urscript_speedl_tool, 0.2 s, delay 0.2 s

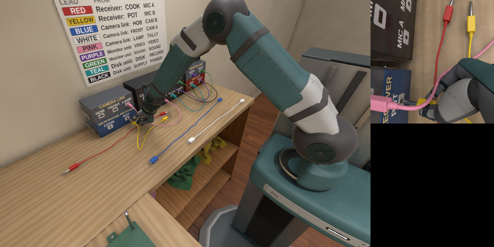R -244 498 655, -89 45 10, 45 81 37, 1, tips 15 37 125, 15 61 126, 7 45 62. Base. Camera 540, 0 62 79, 100 0 0

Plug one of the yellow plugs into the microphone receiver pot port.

speedl(in_tool([0.003, 0.001, 0.010, 0.16, 0.28, 0.19]), a=5)
rq_move(255)
set_thumb([0.000, 0.000, 0.000])
set_index([0.000, 0.000, 0.000])
set_middle([0.000, 0.000, 0.000])
set_base([0.000, 0.000, 0.00])
